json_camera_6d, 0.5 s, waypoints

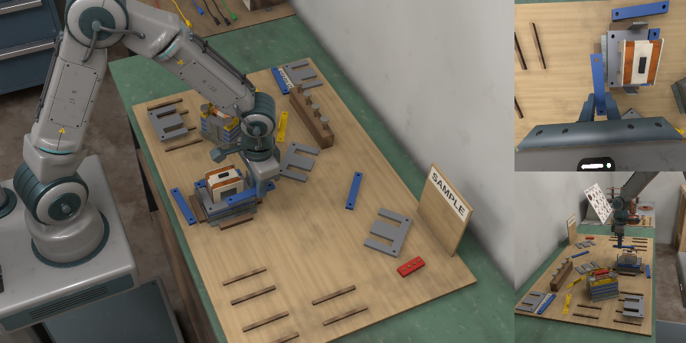R 3 37 1334, 1 65 76, -43 -68 59, 18. Base. Camera 1138, -1 -66 -76
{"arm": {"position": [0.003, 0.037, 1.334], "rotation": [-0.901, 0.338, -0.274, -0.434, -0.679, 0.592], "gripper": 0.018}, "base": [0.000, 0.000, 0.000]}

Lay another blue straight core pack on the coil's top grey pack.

{"arm": {"position": [-0.013, 0.009, 1.330], "rotation": [-0.924, 0.293, -0.247, -0.383, -0.699, 0.604], "gripper": 0.000}, "base": [0.000, 0.000, 0.000]}
